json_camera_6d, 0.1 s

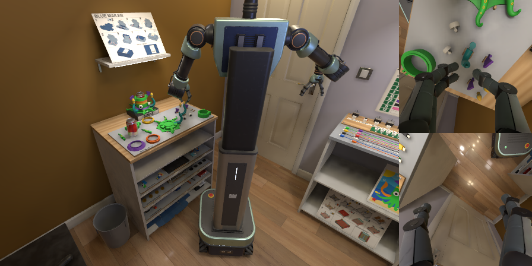R 829 -288 1482, -1 84 54, -100 -3 3, 126, tips 0 -75 146, 12 74 147, -12 74 147. L -118 -252 1570, -1 84 54, -95 -17 26, 25, tips 0 22 146, 12 -21 147, -12 -21 147. Base. Camera 1625, 1 -84 -54
{"right": {"position": [0.829, -0.288, 1.482], "rotation": [-0.046, 0.536, -0.843, -0.999, -0.035, 0.032], "gripper": 0.126, "thumb": [0.000, -0.075, 0.146], "index": [0.012, 0.074, 0.147], "middle": [-0.012, 0.074, 0.147]}, "left": {"position": [-0.118, -0.252, 1.570], "rotation": [-0.313, 0.506, -0.804, -0.950, -0.174, 0.261], "gripper": 0.025, "thumb": [0.000, 0.022, 0.146], "index": [0.012, -0.021, 0.147], "middle": [-0.012, -0.021, 0.147]}, "base": [0.000, 0.000, 0.000]}

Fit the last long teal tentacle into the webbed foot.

{"right": {"position": [0.828, -0.288, 1.482], "rotation": [-0.046, 0.537, -0.842, -0.999, -0.034, 0.033], "gripper": 0.126, "thumb": [0.000, -0.075, 0.146], "index": [0.012, 0.074, 0.147], "middle": [-0.012, 0.074, 0.147]}, "left": {"position": [-0.115, -0.255, 1.576], "rotation": [-0.327, 0.505, -0.799, -0.945, -0.185, 0.269], "gripper": 0.025, "thumb": [0.000, 0.022, 0.146], "index": [0.012, -0.020, 0.147], "middle": [-0.012, -0.021, 0.147]}, "base": [0.000, 0.000, 0.000]}
